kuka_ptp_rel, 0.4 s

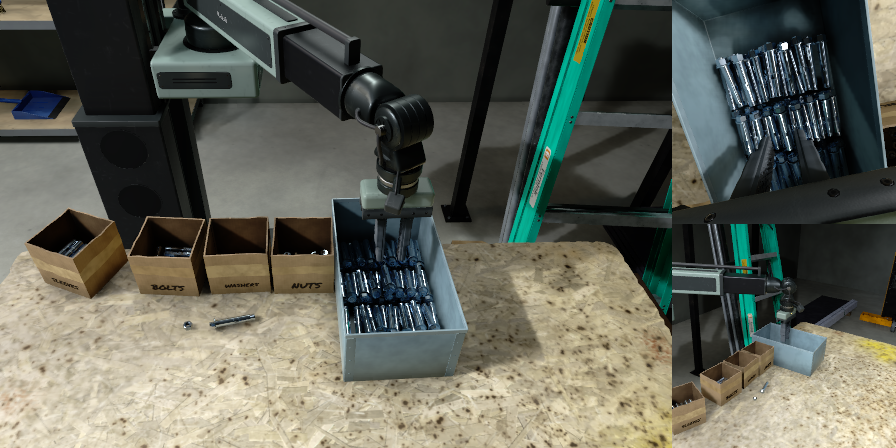R joints 59 158 0 -90 30, 405 -580 107, 1 0 -100, -100 -2 -1, 26. Torso joints 663. Camera 277 -1212 733, 4 75 -66, 100 -4 1

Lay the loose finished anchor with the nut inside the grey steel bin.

SET_torso({t1 40.1})
